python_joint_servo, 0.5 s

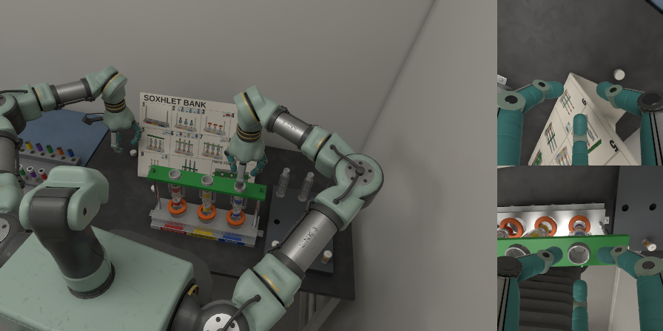R joints 110 28 -95 100 -108 111 -33, 479 -106 274, 0 1 -100, -38 -93 0, 45, tips 0 -31 147, 26 15 147, -26 15 147. L joints 94 48 -95 85 -121 106 73, 549 327 154, -1 -1 -100, 34 94 -1, 44, tips 0 30 146, 26 -15 146, -26 -15 147. Torso joints 342. Base. Camera -136 -253 1008, 66 14 -74, 32 -94 10
right.servo_j([1.915, 0.492, -1.656, 1.745, -1.890, 1.937, -0.571])
right.gripper.move(0.045)
right.move_thumb(0.000, -0.031, 0.147)
right.move_index(0.026, 0.015, 0.147)
right.move_middle(-0.026, 0.015, 0.147)
left.servo_j([1.645, 0.842, -1.666, 1.489, -2.103, 1.857, 1.274])
left.gripper.move(0.044)
left.move_thumb(0.000, 0.030, 0.146)
left.move_index(0.026, -0.015, 0.146)
left.move_middle(-0.026, -0.015, 0.147)
torso.move(0.342)
base.move(0.000, 0.000, 0.000)

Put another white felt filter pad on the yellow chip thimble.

right.servo_j([1.909, 0.685, -1.739, 1.658, -1.935, 1.937, -0.597])
right.gripper.move(0.046)
right.move_thumb(0.000, -0.030, 0.147)
right.move_index(0.027, 0.015, 0.147)
right.move_middle(-0.026, 0.016, 0.147)
left.servo_j([1.540, 0.761, -1.681, 1.052, -2.059, 1.733, 0.978])
left.move_thumb(0.000, 0.030, 0.147)
left.move_index(0.025, -0.014, 0.146)
